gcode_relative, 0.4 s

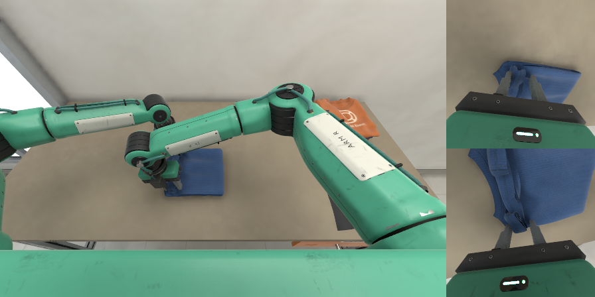R 405 174 848, 0 -15 -99, 0 -99 15, 39. L 561 174 846, 0 -15 -99, 0 -99 15, 40. Base. Head 0 52. Camera 131 2 1411, 61 0 -79, 0 -100 0

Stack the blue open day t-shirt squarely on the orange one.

T1 G91 G1 X-0.3 Y-8.1 Z1.9 A3.0 B0.0 C0.1 S55.5
T2 G91 G1 X-0.5 Y-8.6 Z1.7 A3.2 B0.1 C0.0 S55.8
